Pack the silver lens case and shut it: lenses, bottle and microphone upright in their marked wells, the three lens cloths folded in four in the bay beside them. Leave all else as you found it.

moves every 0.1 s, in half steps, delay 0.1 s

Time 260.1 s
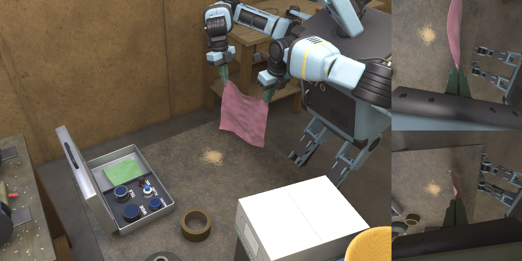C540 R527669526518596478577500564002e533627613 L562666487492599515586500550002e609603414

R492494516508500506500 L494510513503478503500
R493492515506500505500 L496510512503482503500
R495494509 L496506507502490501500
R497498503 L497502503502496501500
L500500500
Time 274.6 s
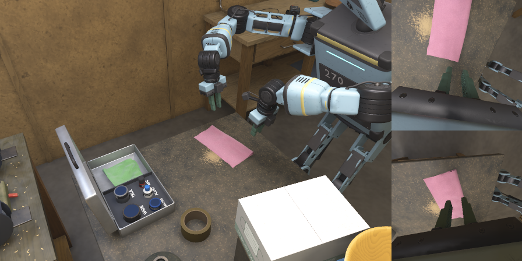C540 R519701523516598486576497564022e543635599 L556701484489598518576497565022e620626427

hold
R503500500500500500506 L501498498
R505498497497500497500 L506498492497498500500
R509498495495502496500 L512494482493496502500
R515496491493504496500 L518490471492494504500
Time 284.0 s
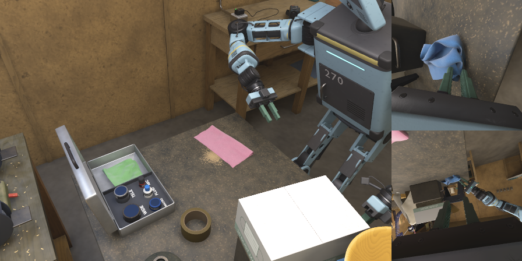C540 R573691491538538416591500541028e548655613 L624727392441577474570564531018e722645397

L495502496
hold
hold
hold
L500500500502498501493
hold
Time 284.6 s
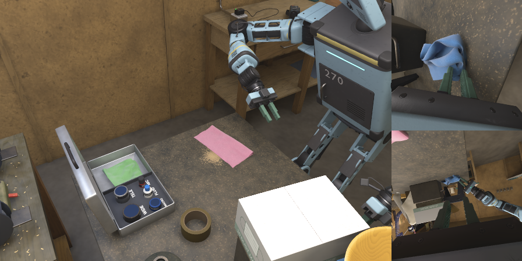C540 R573691491538538416591500541028e548655613 L623727392441577474570564531018e721645397

L500500500500500500495
L500500500500500500496
L500500500500500500497
hold
L500500500500500500497
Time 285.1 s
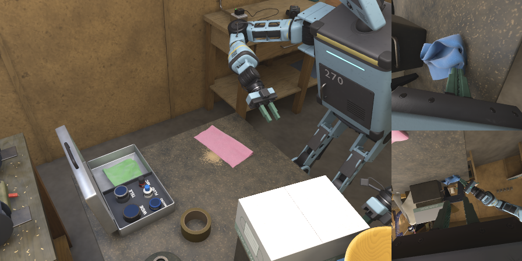C540 R573691491538538416591500541028e548655613 L623727392441577474570564532002e721645397

hold
hold
L500500500500500500504
hold
hold
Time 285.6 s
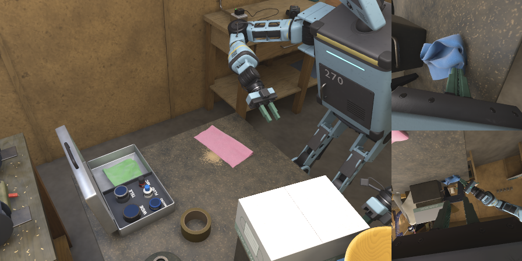C540 R573691491538538416591500541028e548655613 L623727392441577474570564532002e721645397

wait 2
L499492502501500496500
L497480503504500493500
L498470506506498489500
L498464509506498487500
L496458512507498485500
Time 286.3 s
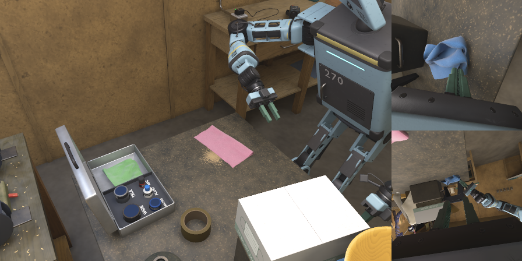C540 R573691491538538416591500541028e548655613 L623722393447581476573559534002e722645397

L494454513509498486500
L492456516508498484500
L489456520508498484500
L485456521510496482500
L484456523510496482500
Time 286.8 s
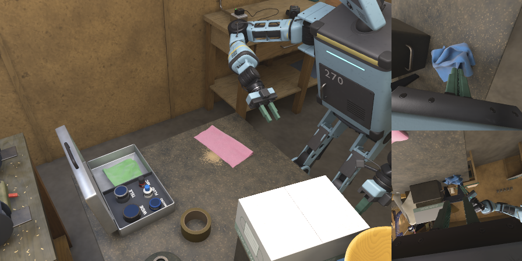C540 R573691491538538416591500541028e548655613 L621710397459589481580545540002e718642396

L483458525510498482500
L484458526510498482500
L485460524510498482500e448472488
L485460524510496482500e445470491
L484458526510496482500
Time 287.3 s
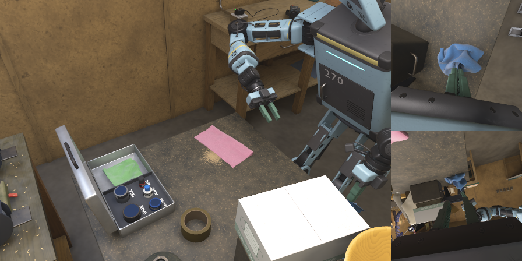C540 R573691491538538416591500541028e548655613 L617698404476596488585527545002e706637392

L483460527510498482500
L483464527508498484500
L482462529507498485500
L483466527507498485500
L485470524507498485500
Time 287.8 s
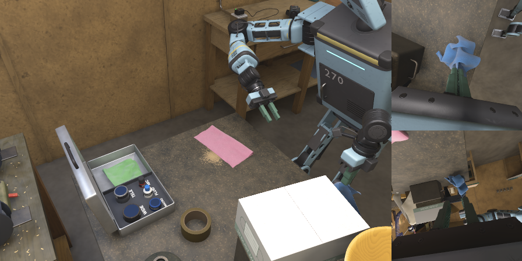C540 R573691491538538416591500541028e548655613 L612687412493600496587508549002e689630391

L489478520506498489500
L491484514505498491500
L495492506
hold
hold
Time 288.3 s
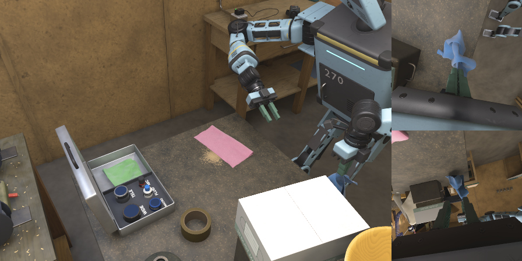C540 R573691491538538416591500541028e548655613 L610683416500600499587500550002e683627391

hold
hold
hold
hold
L501502498
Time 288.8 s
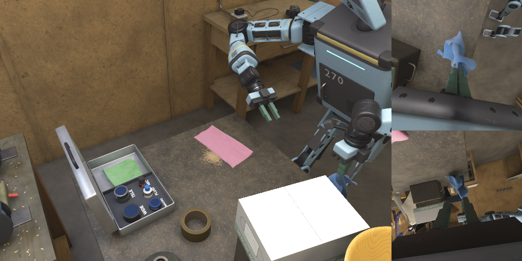C540 R573691491538538416591500541028e548655613 L610683416500600499587500550002e684627391

hold
L500500500
hold
hold
hold
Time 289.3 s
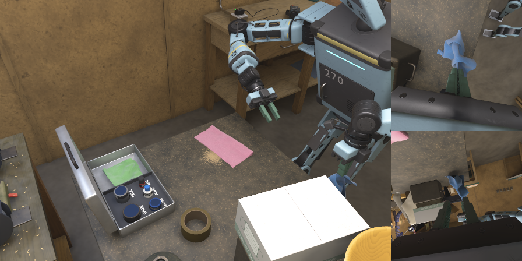C540 R573691491538538416591500541028e548655613 L610683415500600499587500550002e684628391

hold
hold
hold
hold
hold
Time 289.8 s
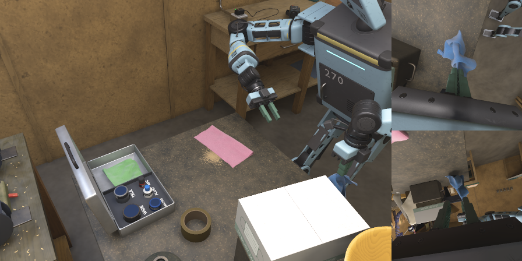C540 R573691491538538416591500541028e548655613 L610683415500600499587500550002e684628391

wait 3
L498490506500498500500
L491476514500494500500
L487464523500492500500e481476505
L484454529501492498500e477470509
L482446535501492498500e471468510
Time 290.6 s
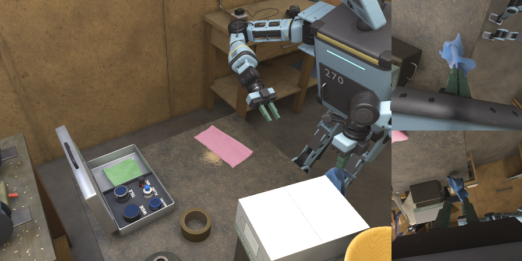C540 R573691491538538416591500541028e548655613 L608677419500600499584500554002e681625392

L478444539500490500500e467468512
L477442544500488500500
L478444546500488500500
L476446548502490501500
L478448549502490501500
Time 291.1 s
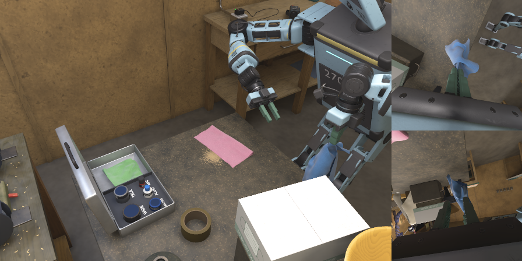C540 R573691491538538416591500541028e548655613 L602662431500600500579500562002e672616395

L477450551500488500500
L475454552500488500500e458460530
L477460551501490498500
L479466545501492498500
L484474536500494500500
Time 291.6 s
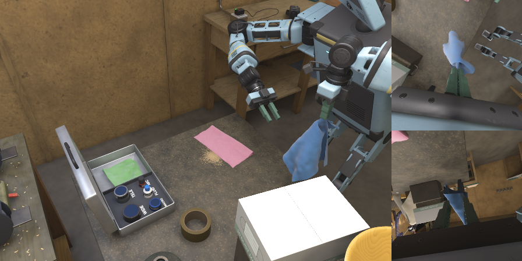C540 R573691491538538416591500541028e548655613 L596650444501600500572499570002e662607402

L489484527502494501500
L493492515
hold
hold
hold
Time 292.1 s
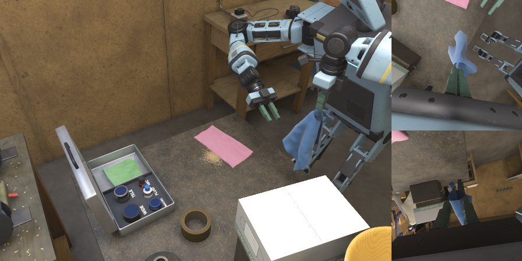C540 R573691491538538416591500541028e548655613 L594646449500600501570499572002e657604406

hold
hold
hold
hold
hold
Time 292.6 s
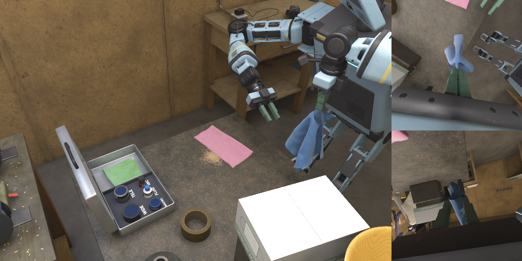C540 R573691491538538416591500541028e548655613 L594646449500600501570499572002e657604405

hold
hold
hold
hold
hold
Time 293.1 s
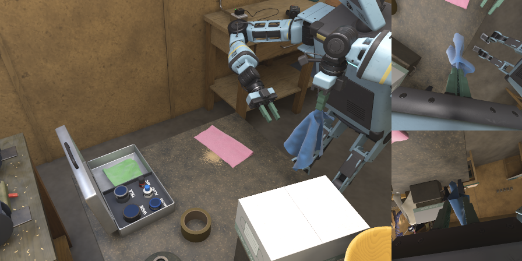C540 R573691491538538416591500541028e548655613 L594646449500600501570499572002e657604405

hold
hold
hold
hold
hold
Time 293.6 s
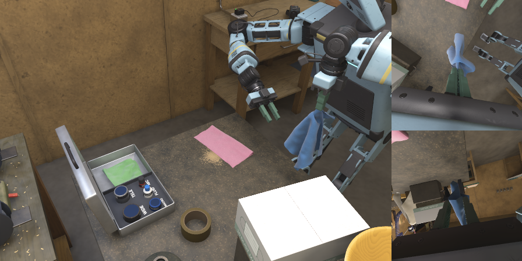C540 R573691491538538416591500541028e548655613 L594646449500600501570499572002e657604405

hold
hold
hold
hold
hold
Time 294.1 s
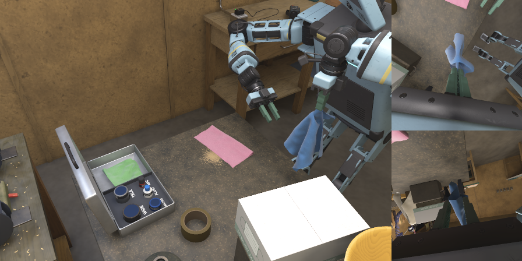C540 R573691491538538416591500541028e548655613 L594646449500600501570499572002e657604405

hold
hold
hold
hold
hold
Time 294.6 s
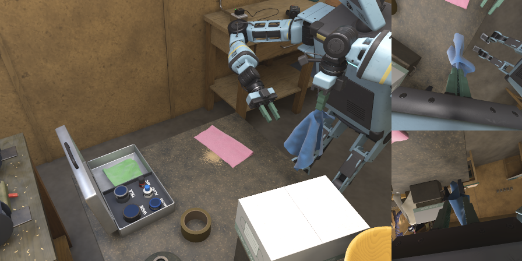C540 R573691491538538416591500541028e548655613 L594646449500600501570499572002e657604405

hold
hold
hold
hold
hold
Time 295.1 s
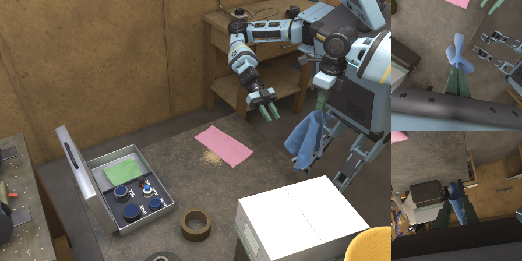C540 R573691491538538416591500541028e548655613 L594646449500600501570499572002e657604405

hold
hold
hold
hold
hold
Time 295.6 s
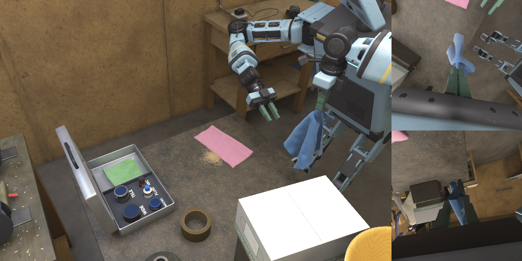C540 R573691491538538416591500541028e548655613 L594646449500600501570499572002e657604405

hold
hold
hold
hold
hold
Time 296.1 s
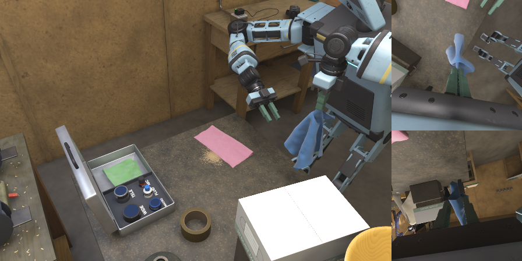C540 R573691491538538416591500541028e548655613 L594646449500600501570499572002e657604405

hold
hold
hold
hold
hold
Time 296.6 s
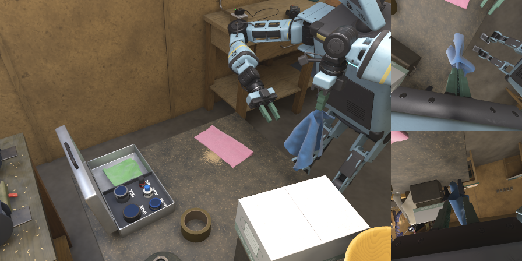C540 R573691491538538416591500541028e548655613 L594646449500600501570499572002e657604405

hold
hold
L498408499
L498314499e498422550
L503326503e498424553
L503420503
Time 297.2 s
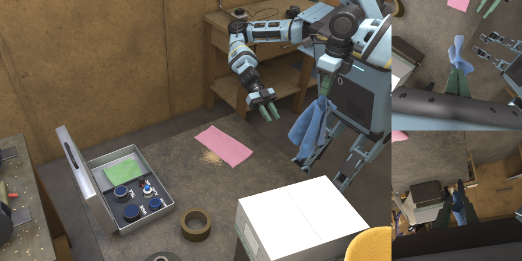C540 R573691491538538416591500541028e548655613 L594627449500600501570499572002e657596410

L498536496498498499500
L497642495
L500704497e503580446
L502598501e505536475
L502410501e502462523
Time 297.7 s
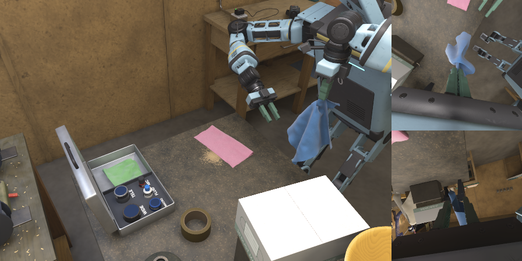C540 R573691491538538416591500541028e548655613 L594643449500600500569500572002e657602407

L500360503e502444535
L502516504e501506496
L498638499e501556464
L499606494
L501530498
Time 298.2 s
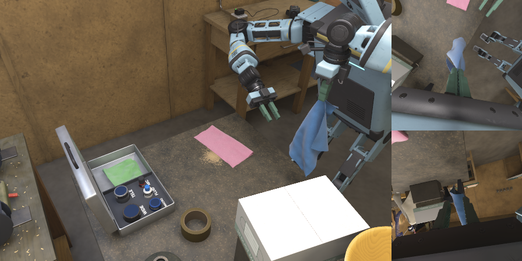C540 R573691491538538416591500541028e548655613 L594643449500600500569500572002e657602407

hold
hold
hold
hold
hold
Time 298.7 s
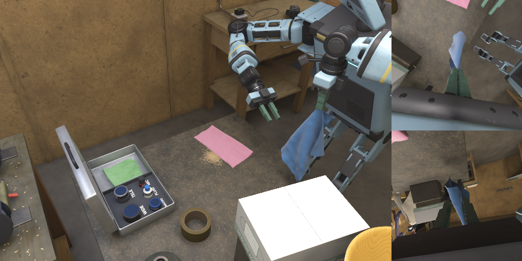C540 R573691491538538416591500541028e548655613 L594646449500600500569500572002e657603406

hold
L500498503
hold
hold
hold
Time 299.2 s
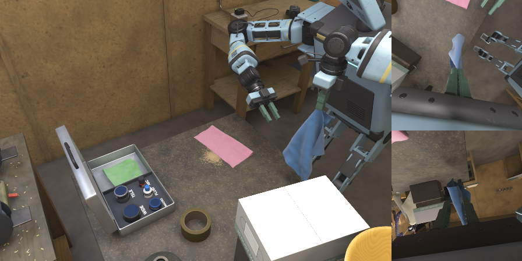C540 R573691491538538416591500541028e548655613 L594646449500600500569500572002e657603406

hold
hold
hold
hold
hold
